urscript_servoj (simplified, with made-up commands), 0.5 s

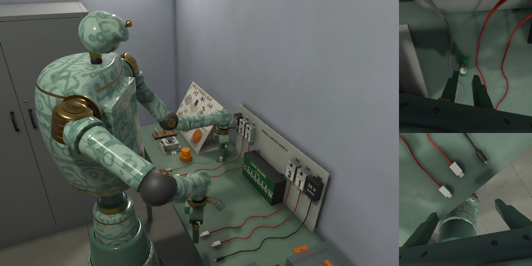R joints 75 31 -117 97 -131 68 -122, 382 -154 897, 0 0 -100, 0 -100 0, 110. L joints 31 5 30 61 25 -108 19, 459 416 862, -1 0 -100, 22 -98 0, 27. Torso joints 483. Base. Camera 450 -973 1780, -7 86 -50, 100 9 1
right: servoj([1.3088, 0.5333, -2.0429, 1.6875, -2.2786, 1.1826, -2.1358])
right: rq_move(0)
left: servoj([0.5427, 0.0885, 0.5236, 1.0621, 0.4283, -1.8888, 0.3253])
left: rq_move(193)
set_torso([0.483])
set_base([0.000, 0.000, 0.0000])

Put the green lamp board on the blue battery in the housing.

right: servoj([1.3086, 0.5326, -2.0426, 1.6864, -2.2777, 1.1828, -2.1366])
left: servoj([0.5395, 0.1072, 0.5107, 1.0153, 0.4236, -1.8277, 0.3105])
set_base([0.000, 0.000, -0.0001])
